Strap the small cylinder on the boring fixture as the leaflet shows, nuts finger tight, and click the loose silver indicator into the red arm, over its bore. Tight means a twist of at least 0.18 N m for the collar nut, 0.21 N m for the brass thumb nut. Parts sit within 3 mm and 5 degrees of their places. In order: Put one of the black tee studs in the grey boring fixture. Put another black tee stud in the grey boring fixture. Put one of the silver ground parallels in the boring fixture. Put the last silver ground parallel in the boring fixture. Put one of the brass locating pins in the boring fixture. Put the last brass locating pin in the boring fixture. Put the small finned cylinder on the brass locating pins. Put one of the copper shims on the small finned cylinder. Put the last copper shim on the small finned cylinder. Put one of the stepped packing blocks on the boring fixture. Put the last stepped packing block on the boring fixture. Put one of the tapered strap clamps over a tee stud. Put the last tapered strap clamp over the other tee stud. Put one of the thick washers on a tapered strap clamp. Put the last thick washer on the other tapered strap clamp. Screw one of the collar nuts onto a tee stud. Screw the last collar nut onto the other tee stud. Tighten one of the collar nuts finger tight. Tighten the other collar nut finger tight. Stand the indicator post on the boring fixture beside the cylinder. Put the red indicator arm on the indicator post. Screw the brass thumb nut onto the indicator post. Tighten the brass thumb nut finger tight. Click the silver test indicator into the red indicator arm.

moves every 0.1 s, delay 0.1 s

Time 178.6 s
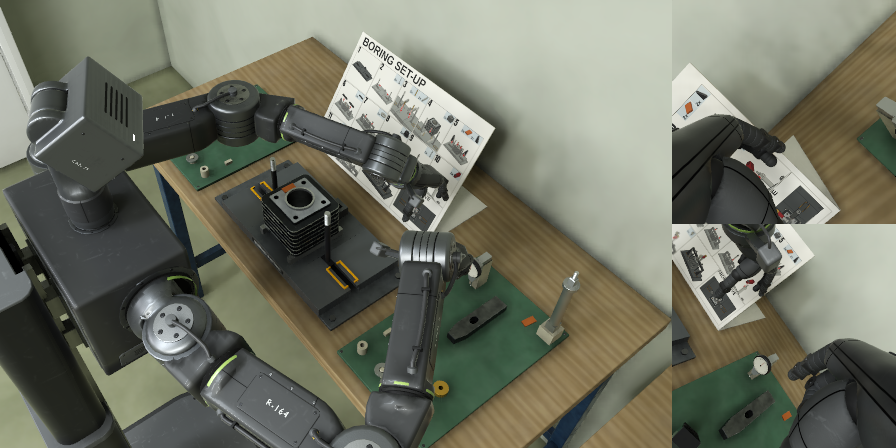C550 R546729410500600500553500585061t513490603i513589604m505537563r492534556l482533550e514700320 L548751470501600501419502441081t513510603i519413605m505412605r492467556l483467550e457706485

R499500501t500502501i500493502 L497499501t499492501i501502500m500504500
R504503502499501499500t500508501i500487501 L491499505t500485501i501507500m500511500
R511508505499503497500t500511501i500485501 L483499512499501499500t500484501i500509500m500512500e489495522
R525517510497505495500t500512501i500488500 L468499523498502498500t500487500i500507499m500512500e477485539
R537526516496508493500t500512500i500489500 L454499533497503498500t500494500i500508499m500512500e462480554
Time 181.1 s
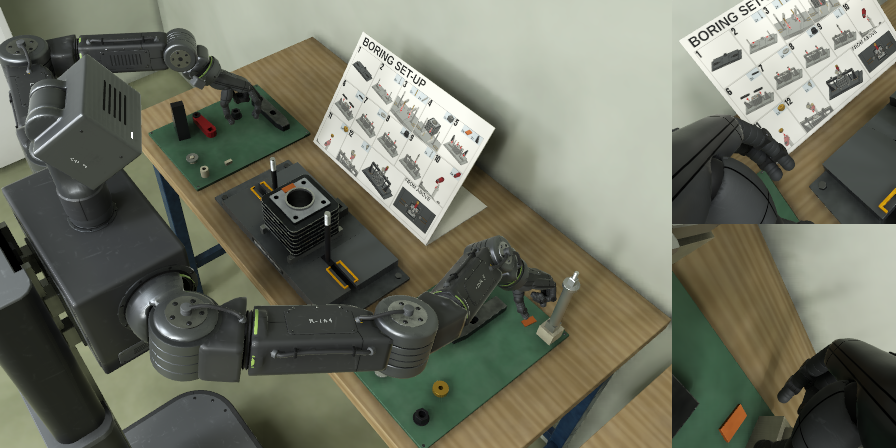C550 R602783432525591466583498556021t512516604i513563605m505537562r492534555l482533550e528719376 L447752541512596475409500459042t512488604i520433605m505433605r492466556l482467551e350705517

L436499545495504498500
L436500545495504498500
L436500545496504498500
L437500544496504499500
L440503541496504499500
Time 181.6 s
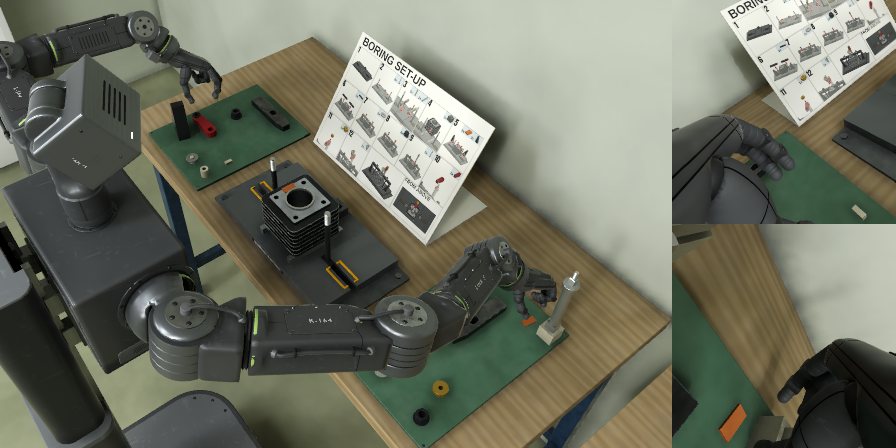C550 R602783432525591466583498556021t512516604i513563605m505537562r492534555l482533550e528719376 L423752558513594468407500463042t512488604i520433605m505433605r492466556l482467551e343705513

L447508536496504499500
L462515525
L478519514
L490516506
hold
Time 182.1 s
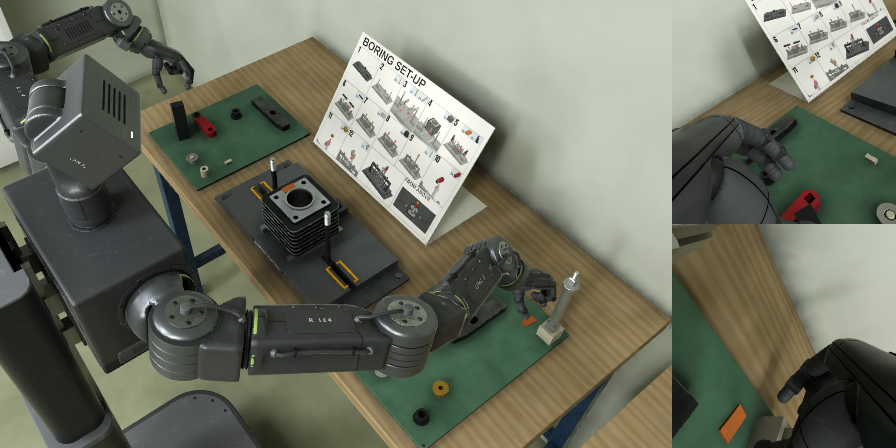C550 R602783432525591466583498556021t512516604i513563605m505537562r492534555l482533550e528719377 L408757568513592464406500467042t512488604i520433605m505433605r492466556l482467551e345705514

hold
hold
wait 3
L501499498
R500500498 L502499497
hold
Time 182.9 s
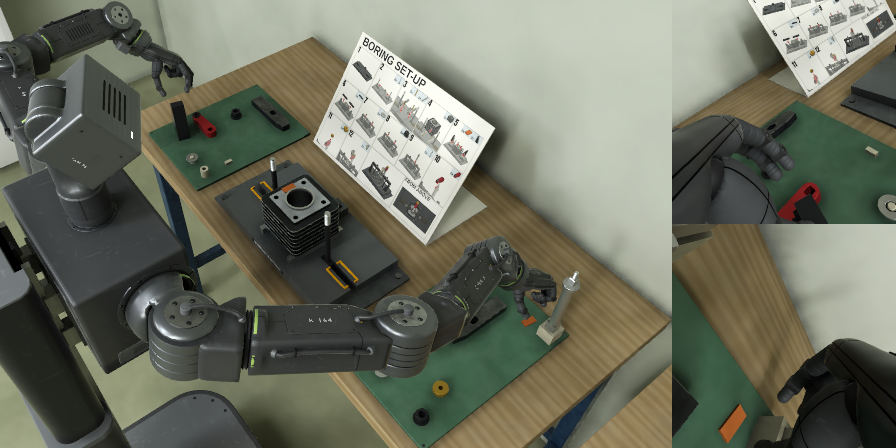C550 R602783432525591466583498556021t512516604i513563605m505537562r492534555l482533550e528719376 L409758568512593464406500467042t512488604i520433605m505433605r492466556l482467551e345706514

hold
hold
hold
R498505498
R497511498
R497518498
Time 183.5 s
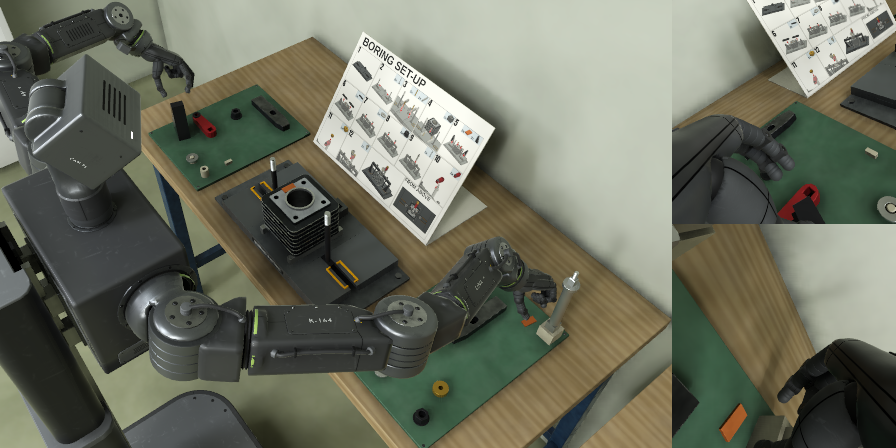C550 R602784432525591466583498556021t512516604i513563605m505537562r492534555l482533550e528720376 L409758568512593464406500467042t512488604i520433605m505433605r492466556l482467551e345706514

R497521498
R497520498
R498516499
R499510499
hold
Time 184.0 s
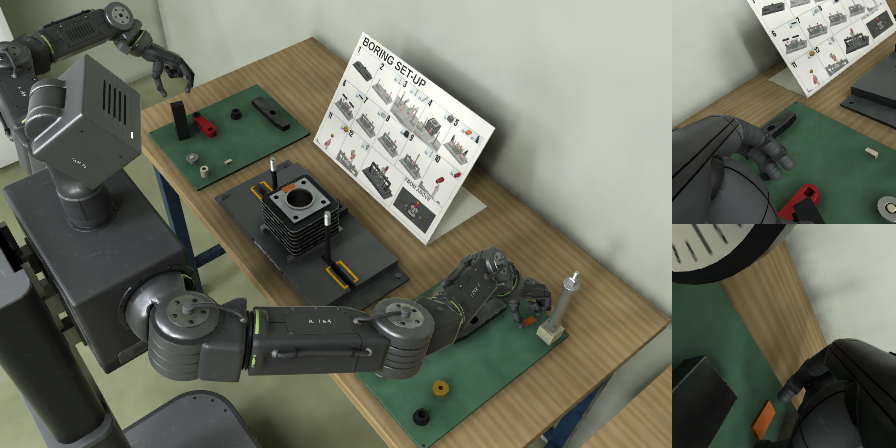C550 R601791432525591466583498556021t512516604i513563605m505537562r492534555l482533550e527723378 L409758568512593464406500467042t512488604i520433605m505433605r492466556l482467551e345706514

hold
Rt501503500i500498500
Rt501505500i500496500
R500501498i500495500
Rt501502500i499498500
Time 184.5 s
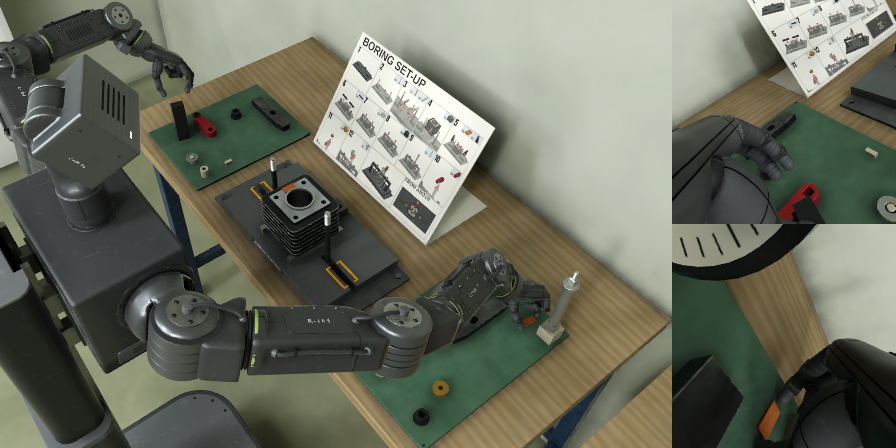C550 R601791432525591466583498556018t511518604i513560605m505537562r492534555l482533550e527724379 L409758568512593464406500467042t512488604i520433605m505433605r492466556l482467551e345706514

Rt501505499i500495499l500500499
Rt502506499i501494499m500500497r500500498l500500498
hold
Rt502505499r500500497l501500498
Ri500496500m500500497l501500498
Rt501503500r500500498
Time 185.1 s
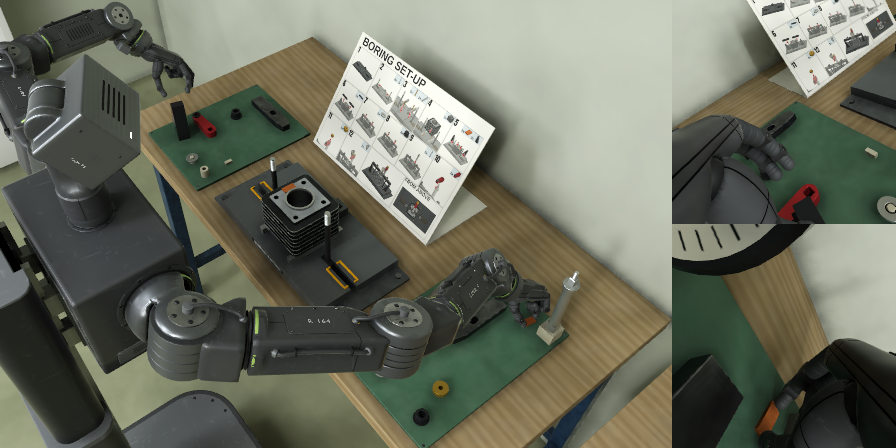C550 R601791432525590466583498556010t512524603i513556605m505537558r492534552l483533548e527724379 L409758568512593464406500467042t512488604i520433605m505433605r492466556l482467551e345706514

R499501499t501503500i500496499r500501498l500500498
R496501500t501503500i500496499m500500499
R494501502t501501500i500498499l500501499
R491501503i500501500
R491501503i500500501m500500501
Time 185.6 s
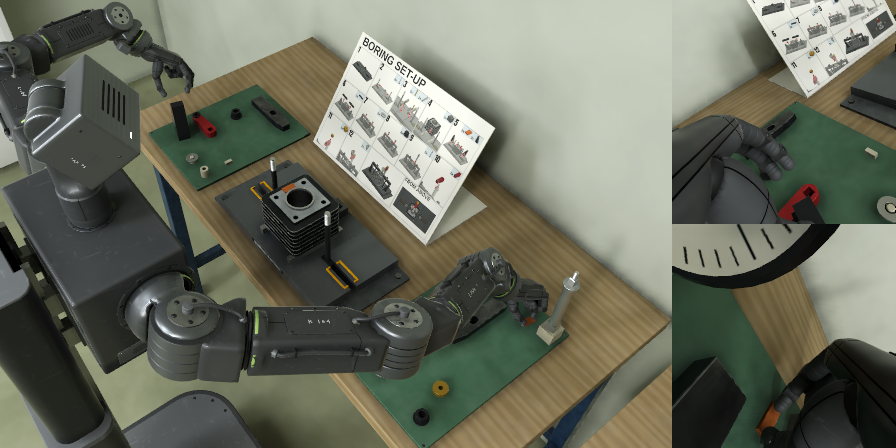C550 R600791433526590466583498556006t512526603i513553604m505537556r492534550l482534546e527723378 L409758568512593464406500467042t512488604i520433605m505433605r492466556l482467551e345706514

R492501502t501497501i500502501m500500502r500500501l500500501
Rt501493501i500506501r500500502l500500502
Rt500490501i500508500m500500502l500500503
Rt500491501i500508500m500500502r500500502
Rt501492500i500507500m500500502
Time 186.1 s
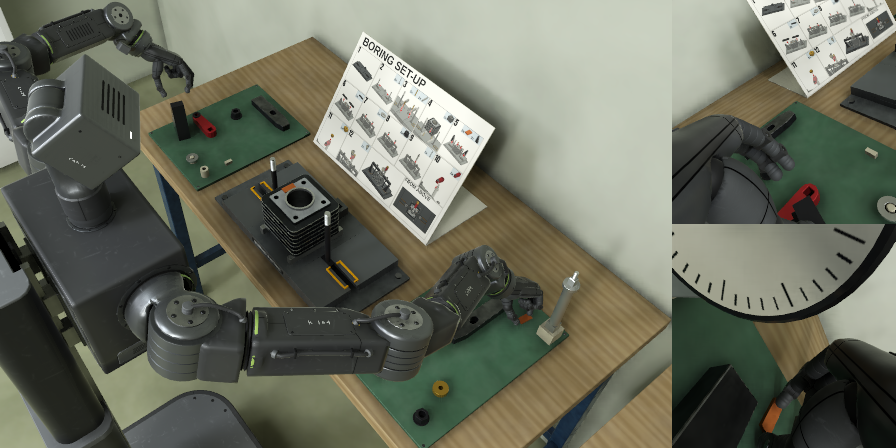C550 R598791433526590466583498556017t512519604i513560605m505537559r492534553l482534548e527723378 L409758568512593464406500467042t512488604i520433605m505433605r492466556l482467551e345706514

R500501499t501494500i500505500m500500502r500500502
Rm500500503l500499501
Rt502496501r500500502
hold
R499500499i500501501r500499501
R499494499t503498501i500500501
R499486499
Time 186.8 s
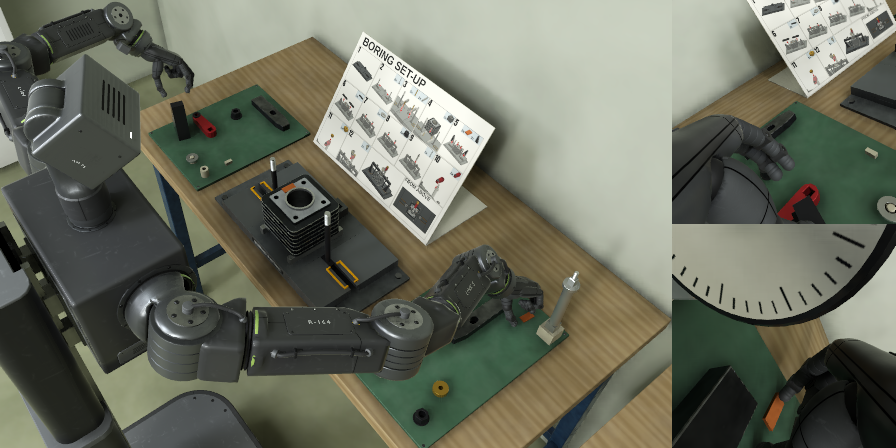C550 R598791434525590466583498556023t511515605i512565605m505536562r492534555l482533550e527723378 L409758568512593464406500467042t512488604i520433605m505433605r492466556l482467551e345706514

R500479498i501499500
R500475498t499502500i500498500
R499481498t499503499
hold
hold
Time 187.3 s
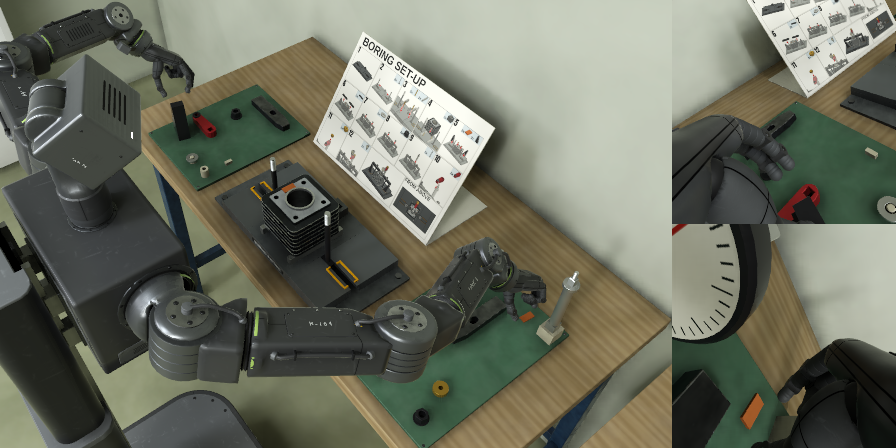C550 R598784434525591466583498556022t513515605i513563606m505536562r492533556l482533550e528720375 L409758568512593464406500467042t512488604i520433605m505433605r492466556l482467551e345706514

hold
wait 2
Rt499497501i500503500
Rt499489502i499512501
Rt500480500i500521499
Rt500478498i500521497
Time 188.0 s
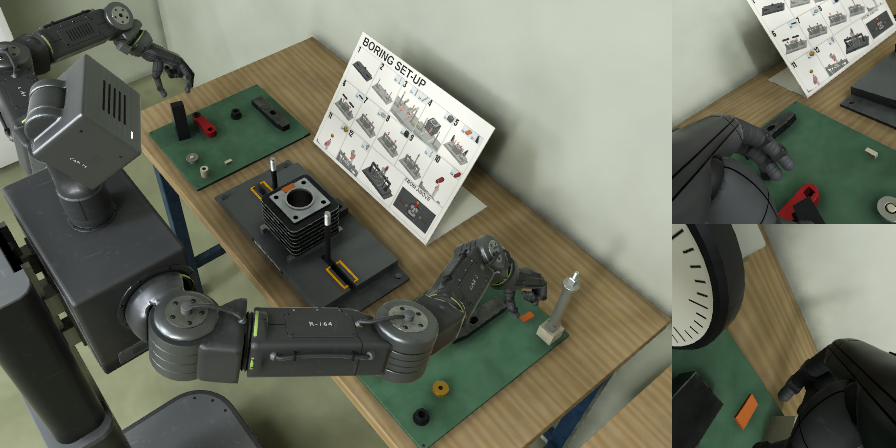C550 R598784434525591466583498556032t512509606i512571607m505537562r492533556l482533550e528720375 L409758568512593464406500467042t512488604i520433605m505433605r492466556l482467551e345706514

Rt500483497i501514497
Rt500491498
R500499499
hold
Rt500507501i500494501
R501496498504501503500t500510499i500488496
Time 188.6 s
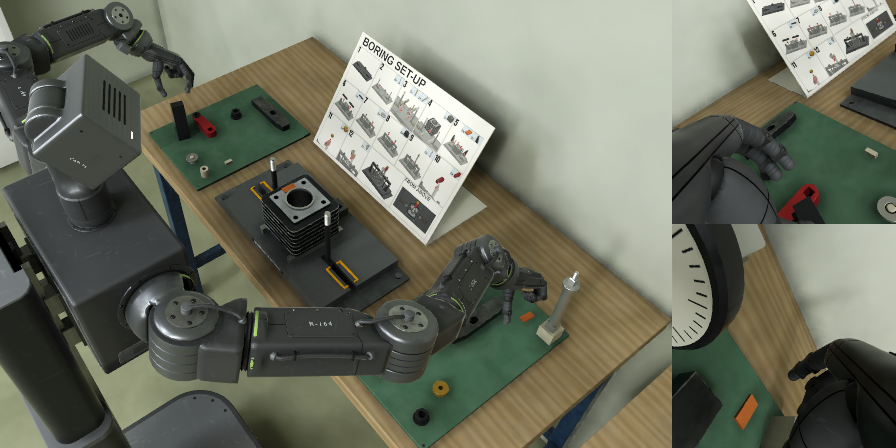C550 R598784434525591466583498556060t513490603i513589604m505537562r492533556l482533550e528720375 L409758568512593464406500467042t512488604i520433605m505433605r492466556l482467551e345706514

R503492498508502505500t500513494i500483489
R506489497515504510500t500513487i500487487
R509489497520505512500t500510488i500490491e501496492
R508497497518504511500t500511492i500497497
R505506498t500504497i500497499
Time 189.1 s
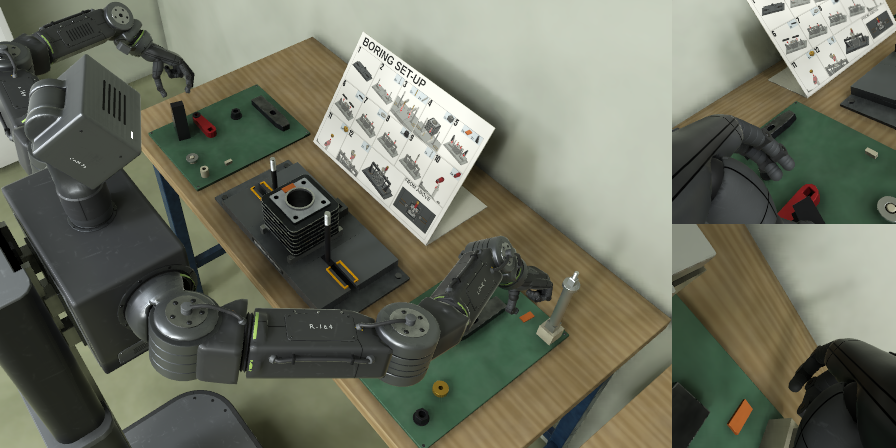C550 R599781434515597479585499553030t513509592i513567592m505537562r492533556l482533550e529719372 L409758568512593464406500467042t512488604i520433605m505433605r492466556l482467551e345706514

R502510498t500503499i500497500
R500508499i500498500
Rt500503499i500497499m500500498r500500498l500500499
R499500499501500500500t500502500i500499500m500500501r500501500l500500501
Ri500497500m500500499r500500499l501500500
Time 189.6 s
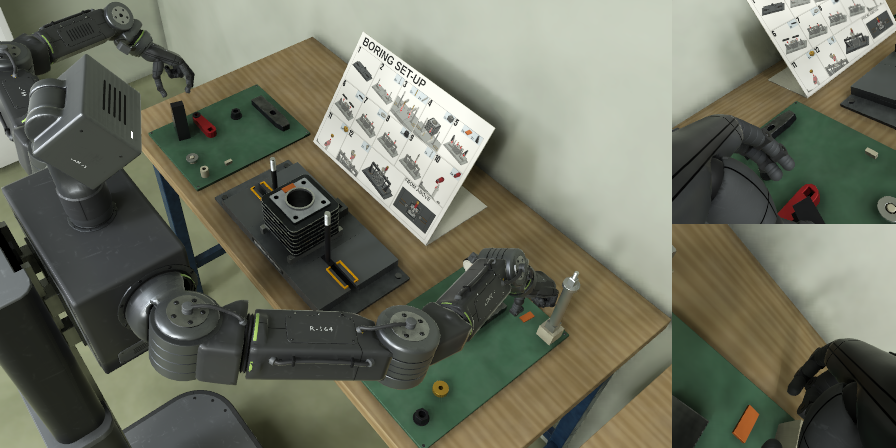C550 R600784434510598486586499552023t513514590i513564591m505537561r492533555l482533549e528720373 L409758568512593464406500467042t512488604i520433605m505433605r492466556l482467551e345706514

Rt500499500i500500501m500500501r500500501
R500501499t501500500i500498500
R501506499i500501500
R502513498
R502521498
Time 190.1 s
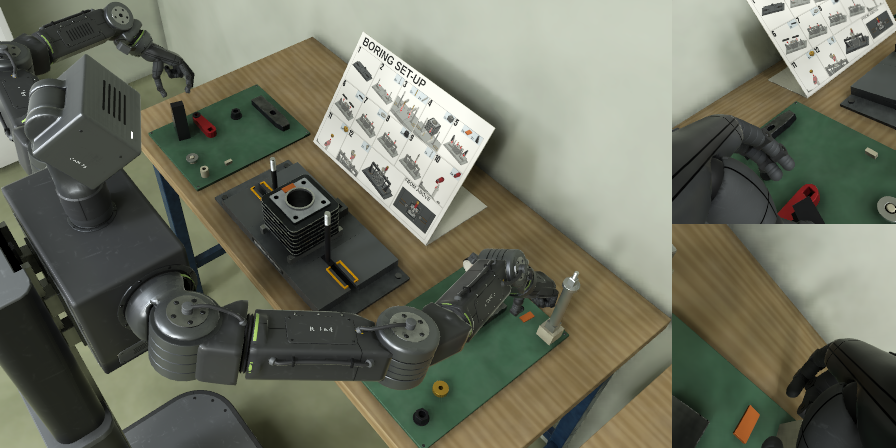C550 R600785434510599486586498552022t514515590i514563592m505537562r492534555l483533550e528721373 L409758568512593464406500467042t512488604i520433605m505433605r492466556l482467551e345706514

R502525498t500502500i500498500
R501525499t500504500i500495500
R500522498t500504500
R499516499t500504500i500495500
Rt500503500i500495500
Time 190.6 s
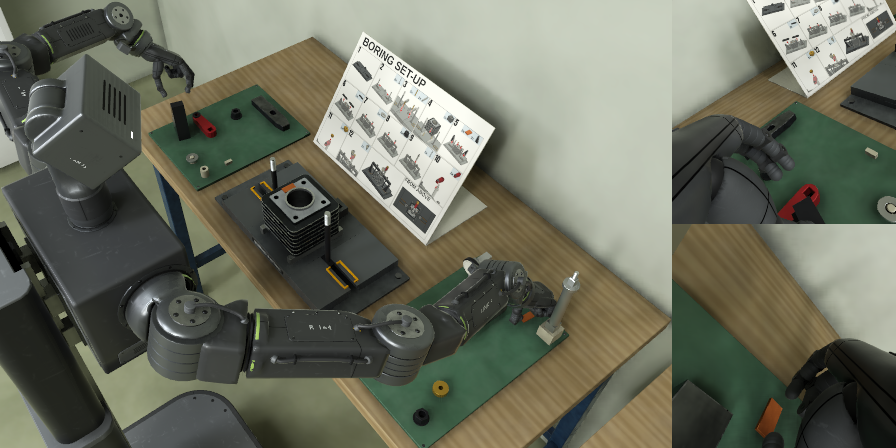C550 R601794434510599486586499552017t514518590i514559592m505537562r492534555l483533550e527726377 L409758568512593464406500467042t512488604i520433605m505433605r492466556l482467551e345706514

Ri500495500
Ri500495500
Rt500500499i500498499
Rt501503499i501497499m500500497r500500498l500500498
Rt500503499
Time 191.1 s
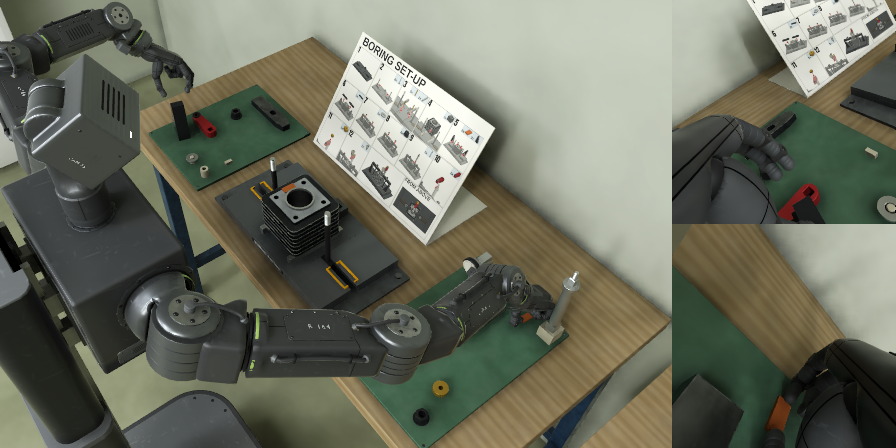C550 R601795434510599486586498552014t514520590i514556591m505537562r492534555l483533549e526726378 L409758568512593464406500467042t512488604i520433605m505433605r492466556l482467551e345706514

Rt501504499i501495499r500500497l500500498
Rm500500497l500500498
Rt500503499r500500498
R500498499
R500494499m500500497r500500498l500500498
R500486499
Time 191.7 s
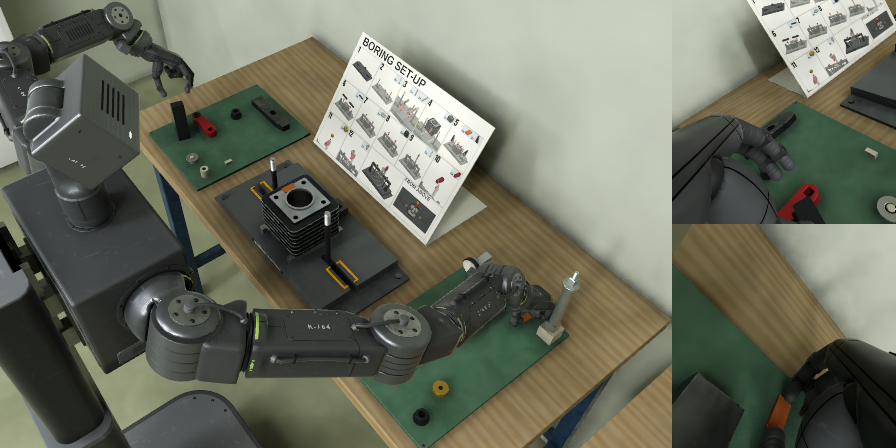C550 R601795434510599486586498552013t514520591i515557592m505537557r492533551l482533546e526726378 L409758568512593464406500467042t512488604i520433605m505433605r492466556l482467551e345706514

R499478499
R499476498t500502499i500496499m500501499r499501499l500501499
R499479498i500497499m500500501l500501500
R499486499
Rm500500502r500501501l500500501
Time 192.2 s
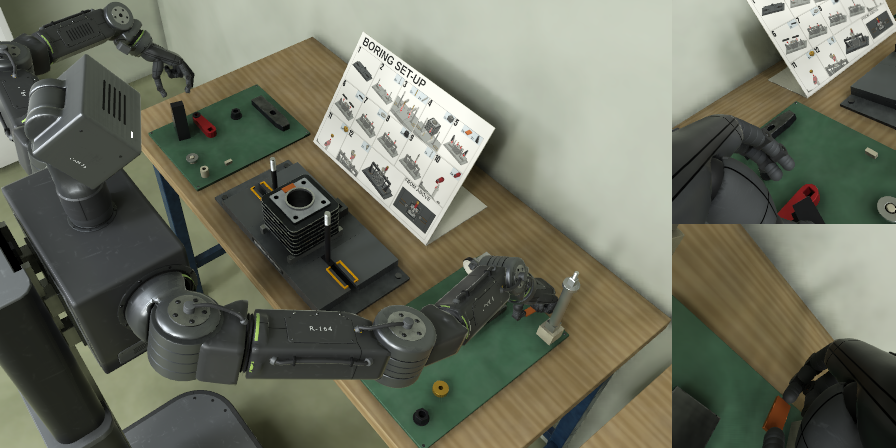C550 R601788434510598486586498552013t514521591i514556592m505537555r491534550l482534545e528723374 L409758568512593464406500467042t512488604i520433605m505433605r492466556l482467551e345706514

hold
hold
hold
R495492500
R489484502e503490491
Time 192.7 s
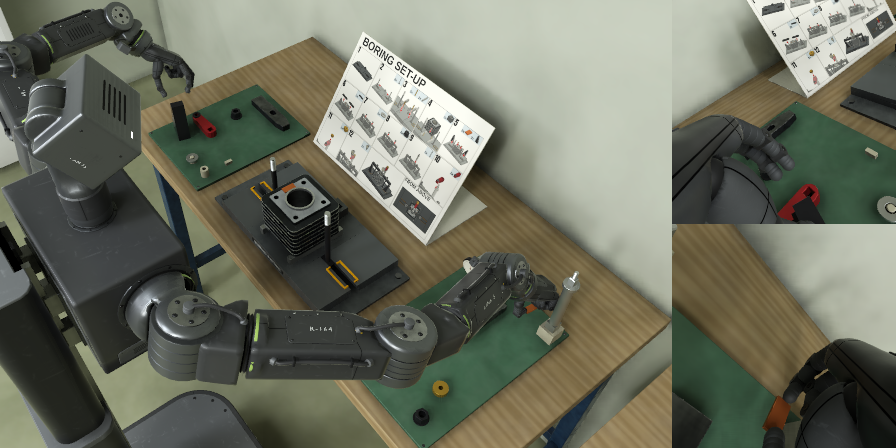C550 R601786434510599486586498552013t514521591i514556592m505537557r492535551l482534545e528722374 L409758568512593464406500467042t512488604i520433605m505433605r492466556l482467551e345706514

R479470507500499500500e504481483
R468459511e505476480
R457453515500498501500
R449452518500498501500i501496498
R442457521500497501500i501495498
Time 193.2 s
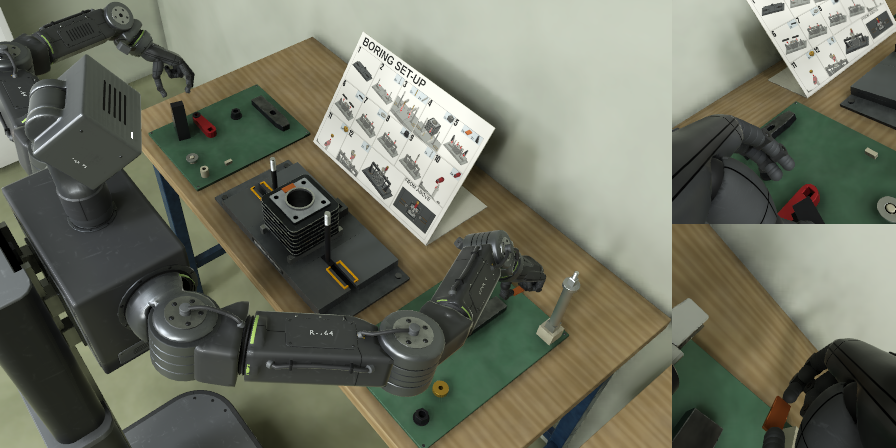C550 R589772438511599487585498553013t514521591i514556592m505537557r492535551l482534545e530714366 L409758568512593464406500467042t512488604i520433605m505433605r492466556l482467551e345706514

R438463523t500503499m500500499r500500499
R434470524500497501500t500503498l500501499
R432475525m500500498r500501498e501488506
R431477526500498501500e502482513
R430479527500498501500e501473520 Le501500501
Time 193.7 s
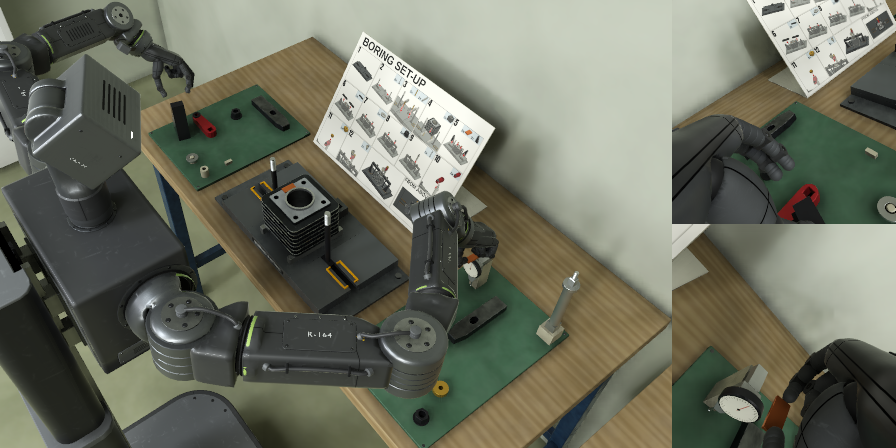C550 R565760448511599487583498556013t514521591i514556592m505537555r492536549l482535545e530709365 L409758568512593464406500467042t512488604i520433605m505433605r492466556l482467551e345705514

R430479527499497500500e500465526
R430479526e497456533
R430480525499498501500e493451539
R430480525500498501500e488447542
R430479525500498501500e482445546
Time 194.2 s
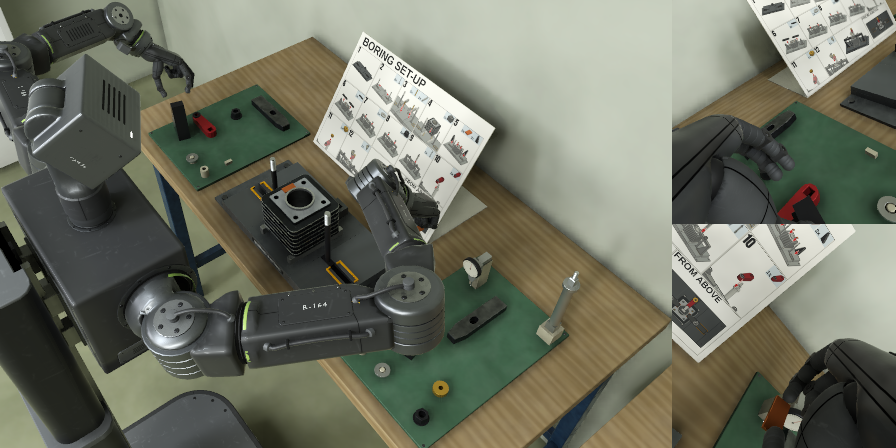C550 R538752458512599488581498558013t515521591i514557592m505537555r492536549l482535544e529693376 L409758568512593464406500467042t512488604i520433605m505433605r492466556l482467551e345706514

R430480525499498501500e475443550
R430482525499498501500e468443553
R430486526499497500500e460445556
R431497525e458458557
R433509524500498500500e461478556 L500499498
